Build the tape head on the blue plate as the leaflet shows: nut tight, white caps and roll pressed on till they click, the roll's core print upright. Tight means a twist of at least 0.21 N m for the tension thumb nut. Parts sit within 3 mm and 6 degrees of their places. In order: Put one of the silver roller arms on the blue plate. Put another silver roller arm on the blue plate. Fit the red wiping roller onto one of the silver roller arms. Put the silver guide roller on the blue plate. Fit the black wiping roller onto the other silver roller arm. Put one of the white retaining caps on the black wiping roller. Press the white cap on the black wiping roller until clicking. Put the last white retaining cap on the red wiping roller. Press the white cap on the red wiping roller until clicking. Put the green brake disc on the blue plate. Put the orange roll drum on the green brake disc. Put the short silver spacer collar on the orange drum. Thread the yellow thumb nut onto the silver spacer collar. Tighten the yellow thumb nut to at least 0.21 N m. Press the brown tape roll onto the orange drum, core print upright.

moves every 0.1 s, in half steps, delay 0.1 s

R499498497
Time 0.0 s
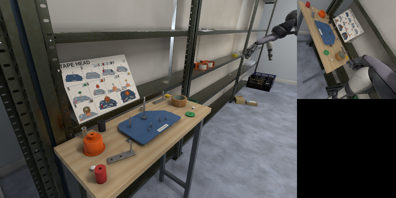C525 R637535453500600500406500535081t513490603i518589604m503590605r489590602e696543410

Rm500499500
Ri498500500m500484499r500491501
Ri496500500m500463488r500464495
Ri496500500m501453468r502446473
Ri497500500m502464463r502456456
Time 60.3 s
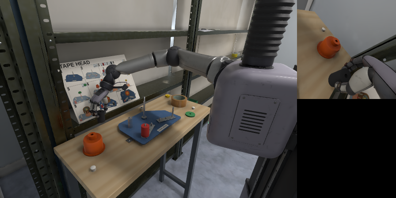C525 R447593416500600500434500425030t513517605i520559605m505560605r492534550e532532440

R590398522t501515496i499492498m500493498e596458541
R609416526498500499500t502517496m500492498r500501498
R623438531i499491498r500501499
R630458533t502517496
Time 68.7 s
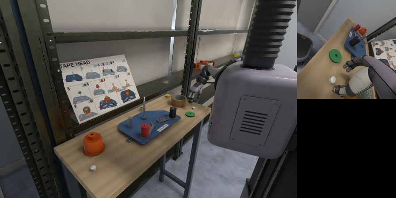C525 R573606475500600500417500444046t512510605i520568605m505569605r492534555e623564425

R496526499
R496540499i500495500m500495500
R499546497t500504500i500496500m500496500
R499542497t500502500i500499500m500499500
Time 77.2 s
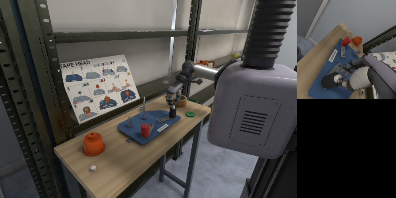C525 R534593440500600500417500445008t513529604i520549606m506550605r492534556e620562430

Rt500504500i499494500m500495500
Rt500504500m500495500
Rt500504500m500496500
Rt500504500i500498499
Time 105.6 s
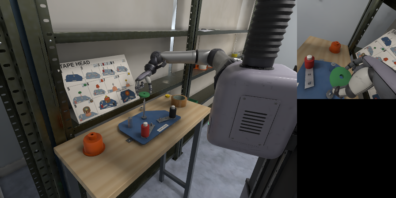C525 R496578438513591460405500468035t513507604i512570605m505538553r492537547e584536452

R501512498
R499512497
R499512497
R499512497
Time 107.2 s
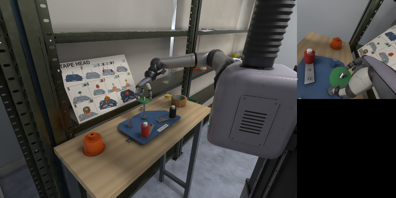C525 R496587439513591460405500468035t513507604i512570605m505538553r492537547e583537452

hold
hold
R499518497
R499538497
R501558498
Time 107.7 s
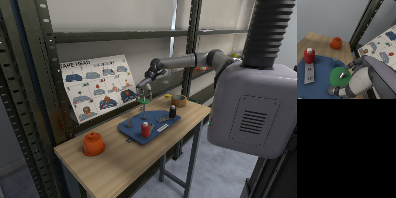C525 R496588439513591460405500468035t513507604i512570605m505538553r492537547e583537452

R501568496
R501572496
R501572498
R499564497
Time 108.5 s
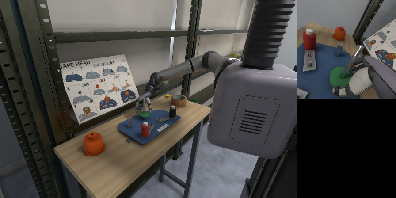C525 R496608438513591460405500468035t513507604i512570605m505538553r492537547e578539453

hold
Rt499513499i502488499
hold
hold
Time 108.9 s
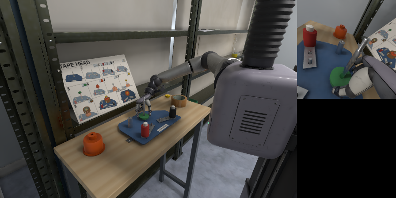C525 R496610438513591460405500468035t513507604i512570605m505538553r492537547e577540453

Rt500506500i500494500
Rt501500500i499500500
R499496497t501498500i499501500
R499492497t501497500i500502500
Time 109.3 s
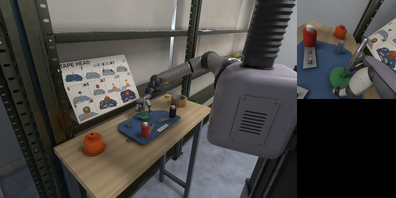C525 R496610438513591460405500468036t512506604i513571605m505538553r492537547e577540453

R501476498t500496500i500503500
R501454498t500494500i500507500m500499502r500499502
R501426498t500496500m500499505r500499504
R499400496m500498506r500499504
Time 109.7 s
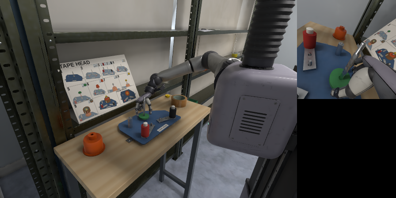C525 R496607439513591460405500468042t512502604i512575605m505538553r492536547e578539453

R496380492m500499506r500499505
R489370484502496501500m500500504r500499504
R467380461507490504500m500501503r500499504
R444400435512484508500
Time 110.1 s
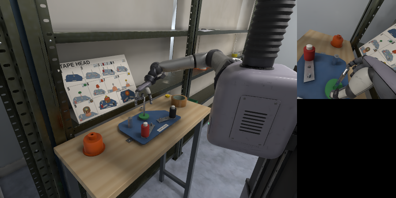C525 R495590438513591460405499468045t513500604i512579605m505536560r492535553e582537453

R422434411516478510500e428462501
R409464394519474513500e404464497
R403492387519472513500
R402506385520470515500
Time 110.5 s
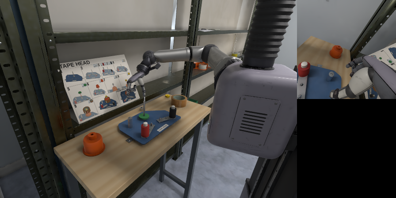C525 R485577427513594469409498458046t513500604i512579605m505537562r492534555e573531453

R402516385520472515500
R404520385520472515500
R404522385520472515500
R404524385520472515500e374488443
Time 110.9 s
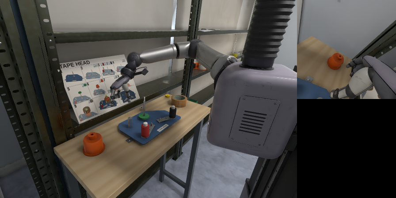C525 R469579409509598482418497444046t513500604i512579605m505537562r492534555e554525449

R405524388520472515500e378498436
R408526391521472513500
R421534408517476512500
R438540426513482511500
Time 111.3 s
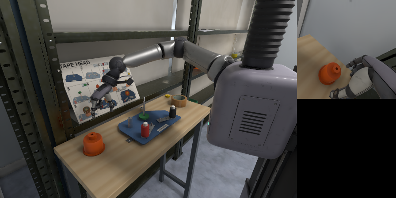C525 R453583392504600494428499431046t513500604i512579605m505537562r492534555e534524439

R463544454508490507500
R482540477
R496528492
hold
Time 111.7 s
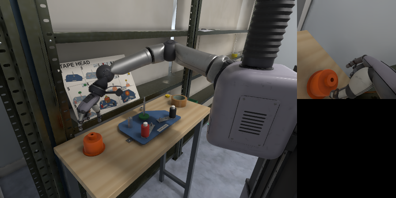C525 R445590383500600500434500425046t513500604i512579605m505537562r492534555e524526432

hold
hold
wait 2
Rt500499500i501502500m500500504
Rt500496500i504505500m499504519
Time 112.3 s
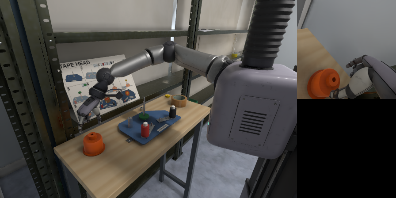C525 R445592383500600500434500425046t513500604i512579605m505537562r492534555e523527431

Rt500492499i505508499m499524537
Rt500491499i506507499m500543537
Ri504505499m501544523
Rm501532507
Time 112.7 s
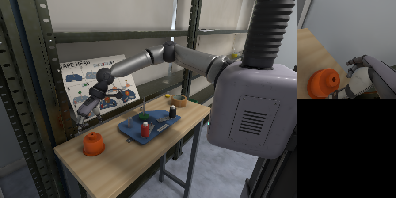C525 R445592383500600500434500425066t513493604i517586605m504556598r492534555e523527431

Rm501516500
Ri501501500
R501502496t500504501i501494501m500496500
R501514496t500512501i500485501m500488500
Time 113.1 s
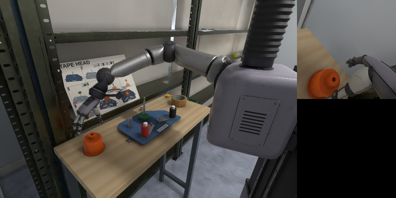C525 R445592383500600500434500425081t513489603i520589604m505589605r492534555e523527431

R501528496500498500500t500515501m500488500
R501540498t500513500i500489500m500488500
R501546498t500512500m500488500
R501542498t500506500i500495500m500495500
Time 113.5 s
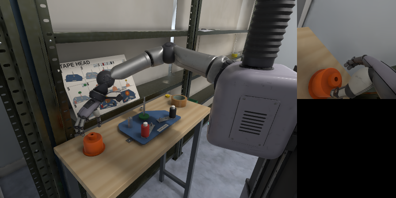C525 R445595383500600500434500425059t513504605i520574605m505576605r492534555e523529431

R501534496t500505500i500496500m500495500
R503522497t500501500i500500499m500499500
Rt500505500i500499500m500497500r500500499
Rt500501500i500498500m500499500r500500501
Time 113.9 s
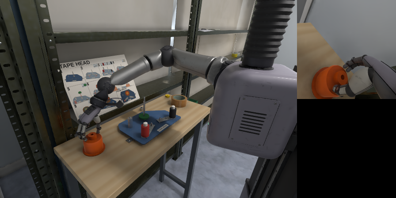C525 R445601383500600500434500425046t513511605i520569605m505568605r492534555e522532431

Rt500503500m500498500r500499500
R501498498t500499500m500499500r500500501
hold
Rt500504500i500495500m500495500
R501500498
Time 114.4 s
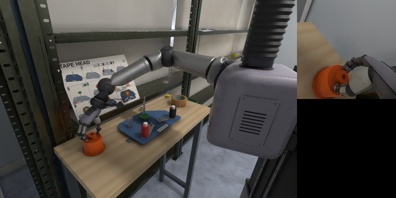C525 R445602383500600500434500425042t513512605i520567605m505566605r492534556e522532431

Ri500495500m500495500
Rt500504500i500495500m500495500
Rt500504500i500495500m500495500
Rt500504500i500495500m500495500
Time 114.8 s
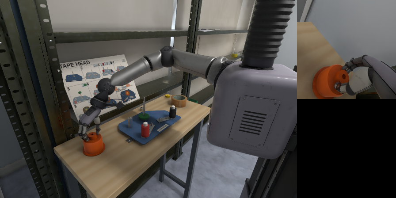C525 R445602383500600500434500425032t513517605i520561605m505560605r492534556e522532431

Rt500505500i500495500m500495500
Rt500499500i500495500m500500499
Rt500507498i500498499m500497498r500500499
Rt501515496i499495498m500494497r500500497
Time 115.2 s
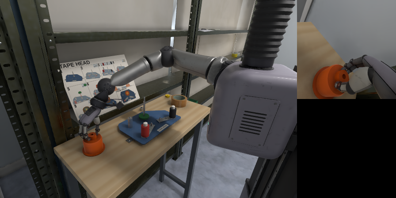C525 R445602383500600500434500425027t513518605i520556606m505557605r492534556e522532431

R501496498
R503480499t501513497
R506460502i499494499m500493498r500500498e513486511
R520438517t501513497r500500498
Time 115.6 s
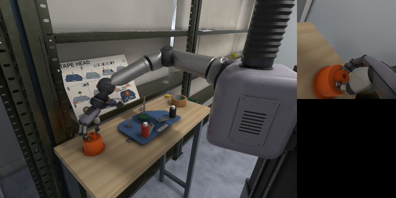C525 R445601383500600500434500425024t513520604i520557605m505557605r492534553e522532431

R537426536r500500498
R557424557t501516496i499493498m499492498r500500498
R573424573t501518495m499491497r500500498
R583430585i499492498r500500498
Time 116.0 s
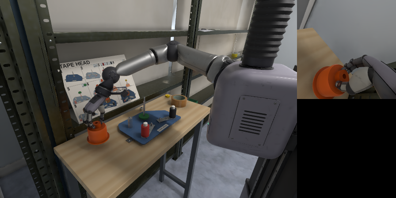C525 R451590389500600500434500425024t513520604i520556605m505557605r492534550e528527436

R588432589r500500498
R590434591r500501498
R590436591e614500545
R590436591e614510538
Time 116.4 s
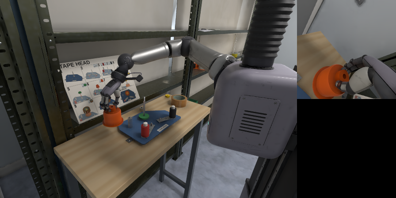C525 R465579404499600500434499425024t513520604i520556605m505557605r492535548e545523445

R590436591
R590436591r499501499
R590436591
R588438591
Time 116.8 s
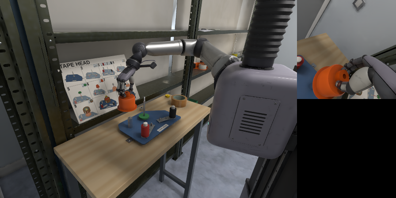C525 R479569419499600500434499425024t513520604i520556605m505557605r491536547e563524451

R586442588
R577460579501500498500
R566480567
R544502544
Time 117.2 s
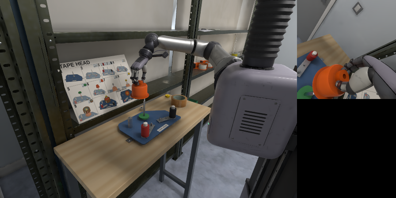C525 R492561433499600500434499425024t513520604i520556605m505557605r491536547e577528452

R523518525
R509518510
hold
hold
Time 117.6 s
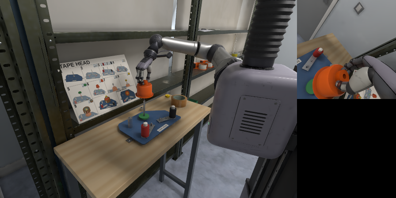C525 R496563437500600500434500425024t513520604i520556605m505557605r491536547e582531452

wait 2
R499500497
R499504497501500504500
R499508497
R501510498
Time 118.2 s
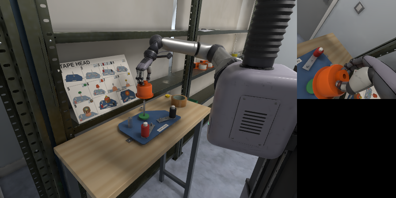C525 R496564437500600500434500425024t513520604i520556605m505557605r491536547e582531452

R501510498499500502500
R501512498499500502500
R499512497
R499512497
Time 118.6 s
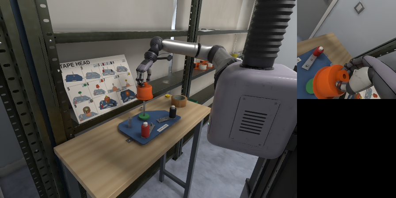C525 R496566438498600500434498425024t513520604i520556605m505557605r491536547e583532452

R499512497
R501512498
R501512498
R501512498t500517495
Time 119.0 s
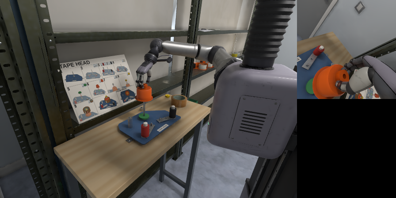C525 R496568438497600500434498425024t513520604i520556605m505557605r491536547e583533452

R501512498
R499512497
R499512497
R499512497
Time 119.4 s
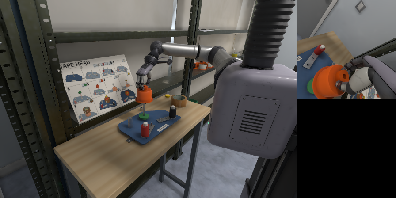C525 R496570438498600500434498425024t513520604i520556605m505557605r491536547e584533452

R501512498
R501512498
R501510498
hold
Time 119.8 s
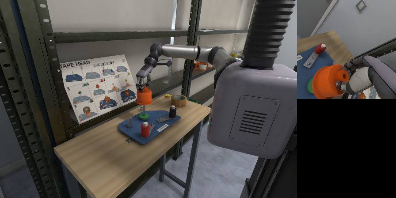C525 R496573438497600500434498425023t513520604i520556605m505557605r491536547e584534452

hold
hold
hold
R499514496
R499532496
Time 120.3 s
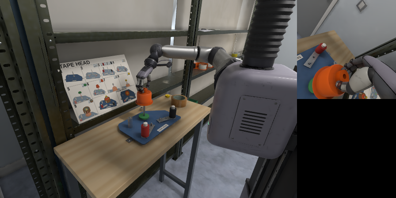C525 R496574438498600500434498425023t513520604i520556605m505557605r491536547e584534452

R501552496
R501562498
R501568498
R501566498
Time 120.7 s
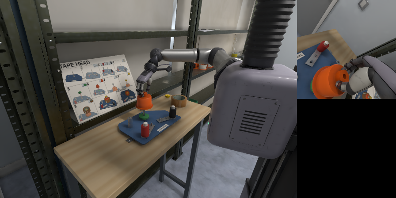C525 R496580437498600500434498425023t513520604i520556605m505557605r491536547e584535452

R501558496
R499546497
R499534497
R499524497
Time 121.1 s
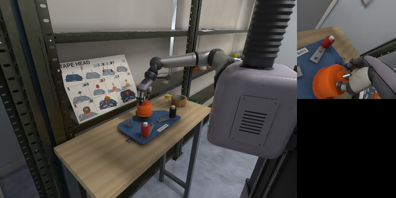C525 R496590437498600500434498425024t513520604i520556605m505557605r491536547e583536452

R499514497
hold
R499502497
hold
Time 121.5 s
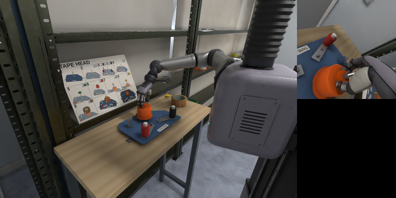C525 R496593437497600500434498425024t513520604i520556605m505557605r491536547e583536452

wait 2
Rt500509498i499496499m500495499
R499494497t500501500i500500501m500499500
R501476498t500499500i500502500m500502500
R500456500t500498500i500503500m500503500
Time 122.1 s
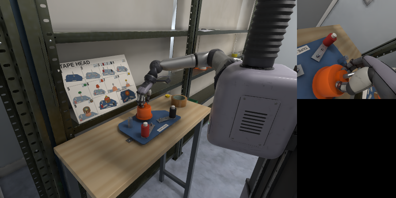C525 R496593437497600500434498425026t513519604i520557606m505557606r491536547e583536452

R499428510t500497500i500504500m500504500
R496412524t500493500i500508500m500507500r500499502
R490426560501500498500t500495500r501498505
R485456594r501498506
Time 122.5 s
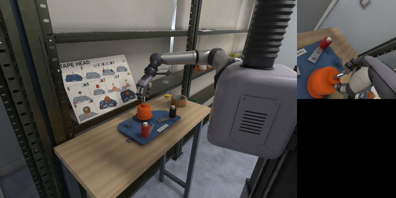C525 R496583440497600500434498425037t512514604i520563606m505563606r491535548e584535452

R481496620501500496500r501499505e450488504
R479532626501500496500r500500504
R483570606
R488596580501500498500
